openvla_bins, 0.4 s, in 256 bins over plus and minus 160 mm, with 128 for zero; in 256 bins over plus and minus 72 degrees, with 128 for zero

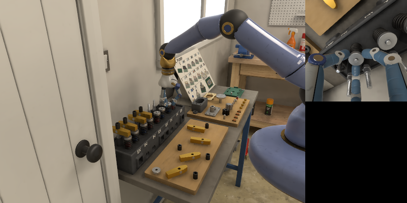R 76 7 1133, 4 91 41, -99 -1 11, 28, tips 0 -22 145, 19 10 145, -19 10 145. Base. Camera 594, -3 -92 -40

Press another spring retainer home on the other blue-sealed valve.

127 121 125 128 128 128 52 128 128 128 128 128 128 127 128 128 128 128 128
